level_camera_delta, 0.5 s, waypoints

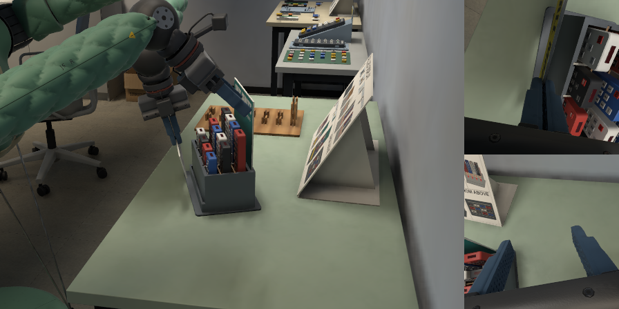R 12 312 973, 69 71 14, 20 0 -98, 68. L -135 485 1231, 24 97 6, 96 -25 16, 2. Base. Camera 617, 0 39 92, 100 0 0

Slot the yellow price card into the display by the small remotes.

R500500501 L529531473499497497498 B500500500
